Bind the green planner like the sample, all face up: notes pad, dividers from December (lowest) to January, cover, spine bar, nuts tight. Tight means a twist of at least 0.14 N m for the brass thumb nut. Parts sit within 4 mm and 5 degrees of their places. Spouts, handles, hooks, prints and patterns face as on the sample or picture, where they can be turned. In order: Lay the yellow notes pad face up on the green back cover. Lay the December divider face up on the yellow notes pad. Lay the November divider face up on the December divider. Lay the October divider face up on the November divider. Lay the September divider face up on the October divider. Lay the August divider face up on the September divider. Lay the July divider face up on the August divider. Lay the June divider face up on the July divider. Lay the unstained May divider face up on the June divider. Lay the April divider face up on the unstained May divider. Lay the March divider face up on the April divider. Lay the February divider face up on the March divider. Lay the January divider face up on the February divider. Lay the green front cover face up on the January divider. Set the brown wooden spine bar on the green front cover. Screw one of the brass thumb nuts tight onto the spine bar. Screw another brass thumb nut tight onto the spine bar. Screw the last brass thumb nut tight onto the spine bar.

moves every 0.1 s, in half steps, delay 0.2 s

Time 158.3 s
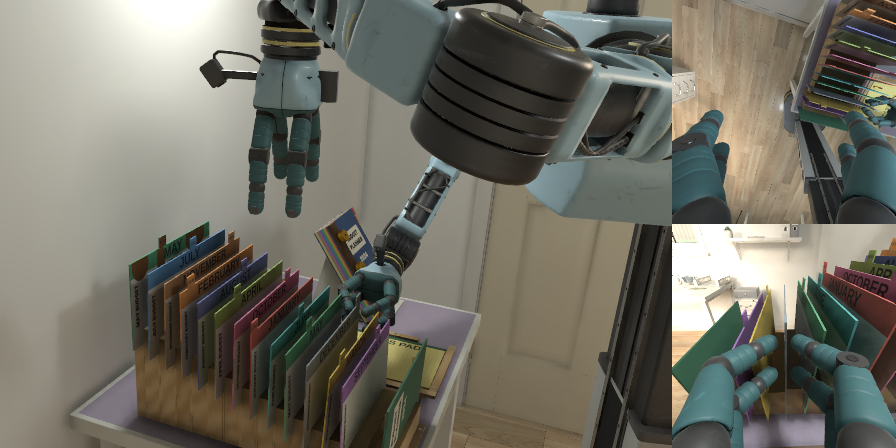C519 R516626493465521409407500536012t519487630i519514631m481514631r481485631e573559579 L489550420500600500511500599112t519566631i519434631m481434631r481566631e527515356

Rt500505500i500494500m500494500r500506500
R502498499t500505500i500494500m500495500r500506500
Rt500503500i500495500m500499500
Rt500505498i500493497m500492496r500506497
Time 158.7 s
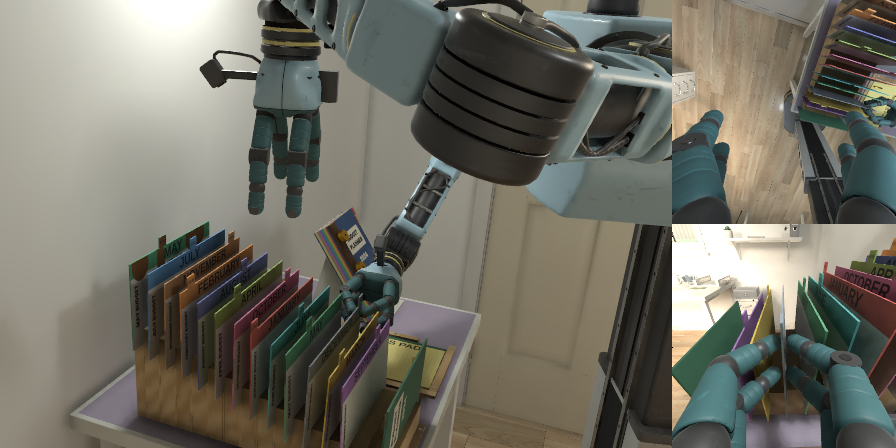C519 R516626492465521409407500536002t519491631i519509631m481509631r481490631e573559579 L489550420500600500511500599112t519566631i519434631m481434631r481566631e527515356

Rt500513492i500480488m500478487r500519489
Rt500521487i500469478m500468478r500529479
Rt500522486i500468476m500466475r500531477
R502498499m500467476
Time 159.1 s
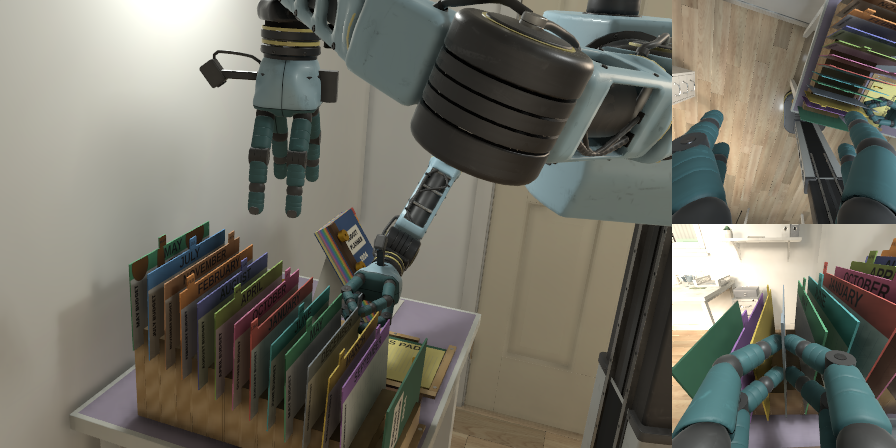C519 R516626492464521409407500536000t519493631i519506631m481507631r481494631e573559579 L489550420500600500511500599112t519566631i519434631m481434631r481566631e527515356

R502490499r500530478
R502476499
R503452501
R503430503
